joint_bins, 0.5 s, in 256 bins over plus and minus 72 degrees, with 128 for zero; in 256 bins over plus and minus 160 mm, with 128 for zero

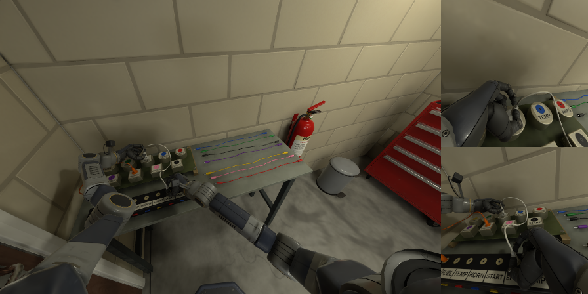R joints -6 29 -46 78 17 -35 65, 503 201 54, -2 78 -63, 99 7 7, 1, tips 18 34 106, 21 56 107, 7 45 64, -10 42 57, -22 41 52. L joints 19 60 43 30 25 -69 -24, 708 340 81, 21 -75 -63, -97 -24 -4, 1, tips 19 -34 106, 23 -56 107, 6 -45 64, -10 -42 57, -22 -42 52. Torso joints 607. Base. Camera 117 -6 626, 75 -6 -66, -8 -100 0

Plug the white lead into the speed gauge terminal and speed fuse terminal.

127 128 128 127 127 127 128 0 128 128 128 128 128 128 128 128 127 128 129 127 128 128 128 127 127 126 130 126 129 129 0 128 127 127 128 129 127 128 128 128 128 127 127 128 128 127 128 128 128 128
